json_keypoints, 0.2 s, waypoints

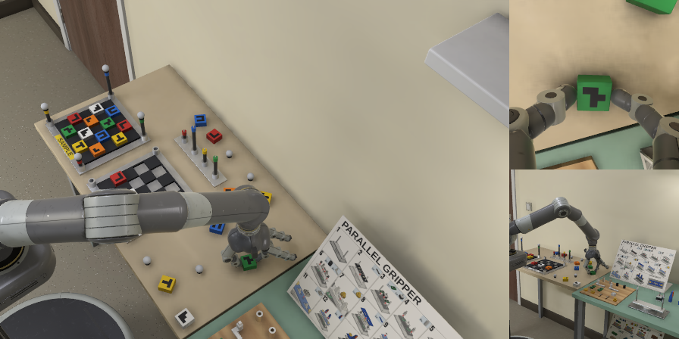R 585 -329 30, 4 -2 -100, 90 -44 5, 37, tips 0 -32 176, 30 124 158, 0 29 178, -30 120 161. Base. Camera 18 -880 1476, 43 43 -79, 75 -66 5
{"arm": {"points": [580.5, -327.0, 149.8, 559.9, -316.5, 28.6, 611.1, -341.9, 31.3], "thumb": [0.0, -31.5, 175.9], "index": [30.3, 124.0, 157.7], "middle": [0.0, 29.0, 177.8], "ring": [-30.3, 120.4, 160.8]}, "base": [0.0, 0.0, 0.000]}

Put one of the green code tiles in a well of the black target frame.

{"arm": {"points": [580.4, -327.1, 149.5, 567.3, -320.3, 28.7, 603.7, -338.3, 30.6], "thumb": [0.0, -29.5, 175.4], "index": [30.3, 120.8, 159.9], "middle": [0.0, 24.9, 177.2], "ring": [-30.3, 120.9, 160.5]}}
